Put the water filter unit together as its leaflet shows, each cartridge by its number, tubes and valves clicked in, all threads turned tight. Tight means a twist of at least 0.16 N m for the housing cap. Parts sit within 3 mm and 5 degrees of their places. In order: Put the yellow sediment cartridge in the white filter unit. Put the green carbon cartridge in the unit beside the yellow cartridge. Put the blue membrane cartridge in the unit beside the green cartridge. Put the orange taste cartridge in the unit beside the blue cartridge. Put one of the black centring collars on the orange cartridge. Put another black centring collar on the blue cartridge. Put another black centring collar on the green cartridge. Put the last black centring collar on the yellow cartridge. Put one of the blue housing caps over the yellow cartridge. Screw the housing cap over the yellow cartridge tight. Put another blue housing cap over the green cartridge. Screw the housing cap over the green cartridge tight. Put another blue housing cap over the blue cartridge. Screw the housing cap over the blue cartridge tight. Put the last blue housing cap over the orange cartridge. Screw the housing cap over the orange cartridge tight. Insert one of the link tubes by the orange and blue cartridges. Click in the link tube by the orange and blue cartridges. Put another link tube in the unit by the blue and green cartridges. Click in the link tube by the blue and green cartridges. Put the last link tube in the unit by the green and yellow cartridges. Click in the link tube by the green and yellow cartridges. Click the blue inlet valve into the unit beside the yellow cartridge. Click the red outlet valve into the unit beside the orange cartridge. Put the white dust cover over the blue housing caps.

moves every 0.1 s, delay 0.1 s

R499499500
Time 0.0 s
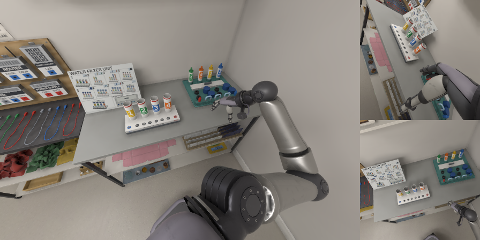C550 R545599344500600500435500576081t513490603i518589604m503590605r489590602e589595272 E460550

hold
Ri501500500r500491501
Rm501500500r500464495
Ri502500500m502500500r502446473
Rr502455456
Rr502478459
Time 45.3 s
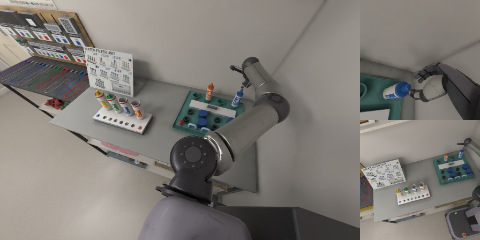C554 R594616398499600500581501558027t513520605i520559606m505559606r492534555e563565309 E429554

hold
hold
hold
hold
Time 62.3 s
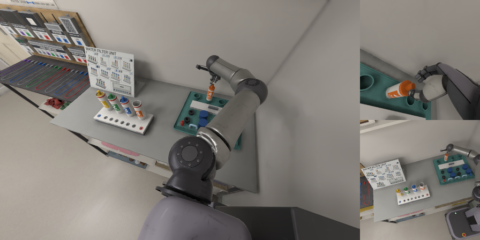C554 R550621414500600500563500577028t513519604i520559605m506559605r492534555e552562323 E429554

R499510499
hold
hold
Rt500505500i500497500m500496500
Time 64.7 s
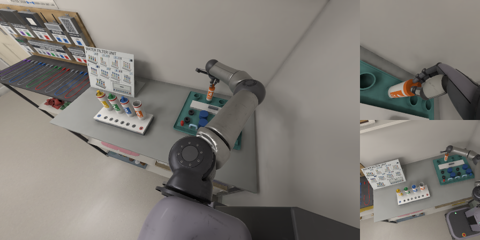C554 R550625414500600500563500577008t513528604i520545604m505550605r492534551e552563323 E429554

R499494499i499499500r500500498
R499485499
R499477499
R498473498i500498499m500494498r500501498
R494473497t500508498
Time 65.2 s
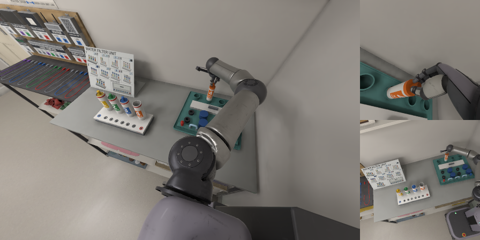C554 R551622414500600500563500577008t513528604i519546605m505550605r492534549e552562323 E429554

R487476494500498500500t500509497i500497499
R476477490500495500500t500510497m500493497r500501499
R463477486501490500500i499497499
R453476481500485500500t500510497m500492497e507495492
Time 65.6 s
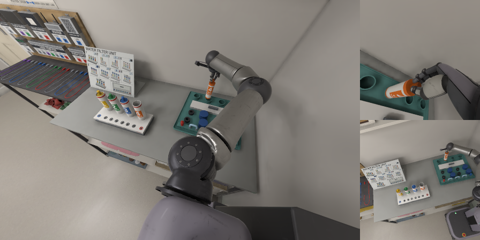C554 R547613413500600500562500579007t513528604i520545605m505550606r492535548e554559321 E429554

R447476479500481500500
R445477478500479500500
R445478478500478500500
R448480479500477500500
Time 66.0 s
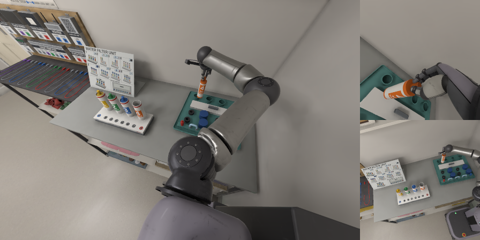C554 R530605406500600500545500589007t513528604i520545605m506550606r492536547e556557318 E429554

R450481480500477500500
R452481481500477500500
R453482482499477500500
R454482482499477500500
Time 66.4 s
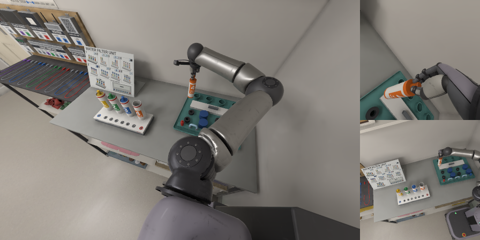C554 R513599399500600501519499598007t513528604i520545605m506550606r492536547e557556317 E429554

R455482482500478500500
R456483482500478500500
R456483482500477500500
R456483482500477500500
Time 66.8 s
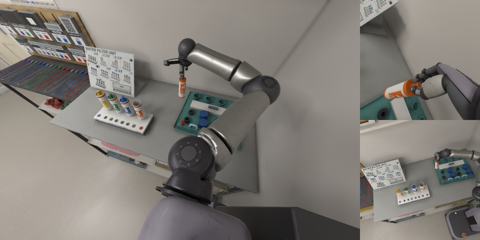C554 R498593393500600500492500600007t513528604i520545604m506550606r492536547e556556319 E429554

R456483483500477500500
R456484482500477500500
R455484482500477500500
R454484481500477500500t499510497i500498500m499491496
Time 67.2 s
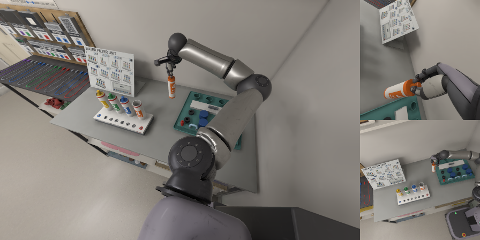C554 R483587387501600500465500594007t513528604i520545604m506550606r492536547e552557323 E429554

R452484481500477500500
R450484480500478500500
R448484479499478500500
R445485478499478500500
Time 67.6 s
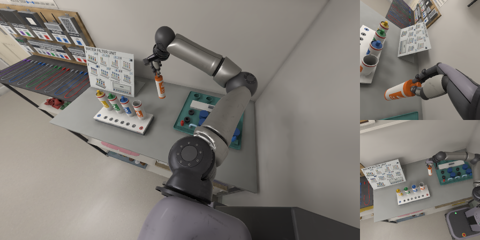C554 R467582381501600500441500581007t513528604i520545605m505550606r492536547e545559329 E429554

R442487477500478500500
R443491477500480501500
R446495478500483501500
R456500482500488500500
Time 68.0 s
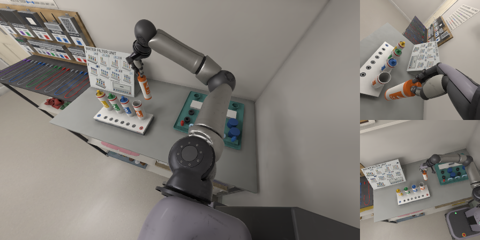C554 R448578373501600500422501563007t513528604i520544605m505550606r492536547e531563336 E429554

R469506487500493500500
R482508492
hold
hold
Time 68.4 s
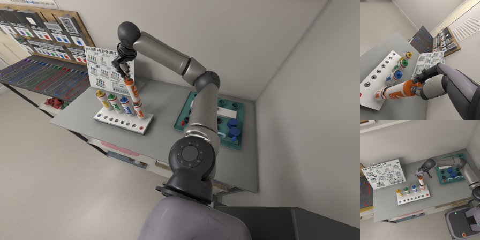C554 R436579369501600500416501554007t513528604i520544605m505550606r492536547e522566340 E429554

hold
hold
hold
hold
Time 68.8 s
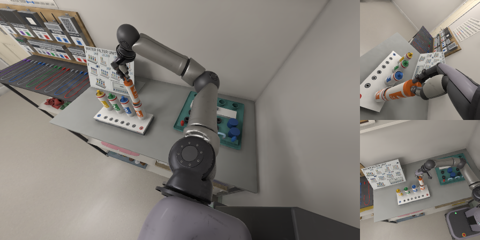C554 R435580368500600500416500554007t513528604i520544605m505550606r492536547e521566340 E429554

hold
R501498498
hold
hold
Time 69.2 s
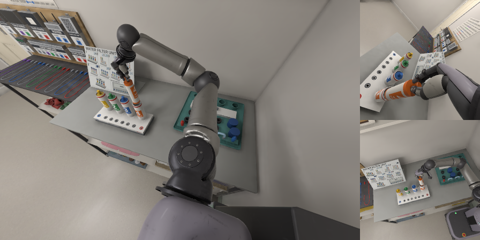C554 R435580368500600500416500554007t513528604i520544605m505550606r492536547e521566340 E429554

R500499499
hold
hold
R500500499501500500500
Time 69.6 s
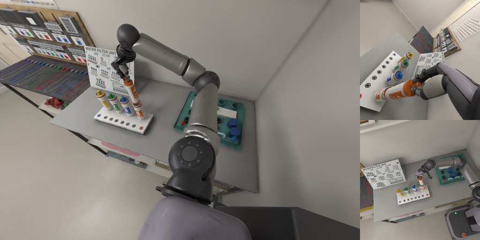C554 R435580368500600500416500554007t513528604i520544605m505550606r492536547e521566339 E429554

R499502498503500502500
R499504498
R499505498503500502500
R500506499
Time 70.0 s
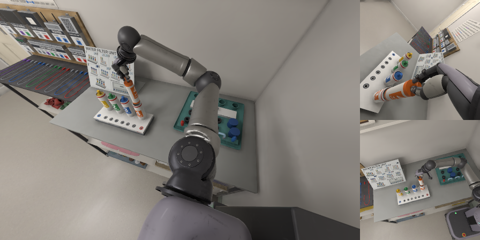C554 R435581368499600502416498554007t513528604i520544605m505550606r492536547e523566339 E429554

R500507499
R500506499
R500506499
R500506499
